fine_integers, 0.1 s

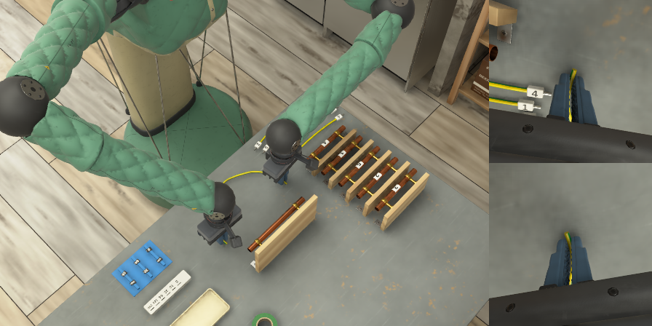R 672 -401 834, 0 0 -100, -2 -100 0, 5. L 661 -163 834, 0 0 -100, 10 -99 0, 5. Base. Camera 1267 -847 2433, -38 35 -86, 71 71 -3
67190,-40147,83407,31399,-321,-16,526,66109,-16276,83350,-31365,-1627,-30,527,0,0,0

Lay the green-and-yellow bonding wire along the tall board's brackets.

67275,-40194,83907,31401,-456,66,0,66188,-16250,83880,-31385,-1764,-62,0,1,5,2
